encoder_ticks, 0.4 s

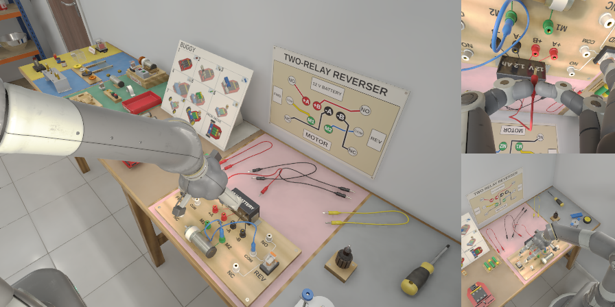R joints 72 -1 69 128 2 35 -117, 540 1 959, 39 7 -92, -12 99 2, 1, tips 0 -19 159, 30 95 176, 0 6 161, -30 95 176. Torso joints 649. Base. Camera 212 -388 1553, 52 54 -66, 70 -72 -3
2862,2039,2828,3504,2074,2445,717,1,0,-19,159,30,95,176,0,6,161,-30,95,176,649,0,0,2048

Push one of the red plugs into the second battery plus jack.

2821,2106,2816,3524,1955,2384,853,0,0,-6,152,30,95,176,0,-14,147,-30,95,176,649,0,0,2048
